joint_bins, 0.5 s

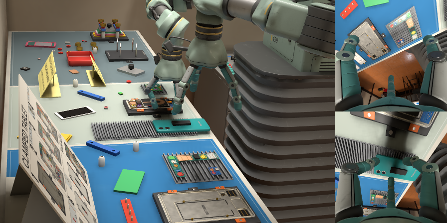R joints 84 27 -94 118 -131 104 75, 403 -74 64, 0 0 -100, -96 27 0, 59, tips 0 -38 146, 33 19 146, -32 19 146. L joints 114 55 -102 120 -110 110 -61, 409 263 221, 0 0 -100, 0 -100 0, 142, tips 0 82 147, 71 -41 147, -71 -41 147. Torso joints 357. Base. Camera 786 1410 696, -23 -89 -39, -97 22 6

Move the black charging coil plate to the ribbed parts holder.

122 174 136 140 124 131 157 109 128 127 129 129 129 129 126 129 129 128 128 128 128 128 128 128 255 128 128 128 128 128 128 128 128 128 128 128 128 128
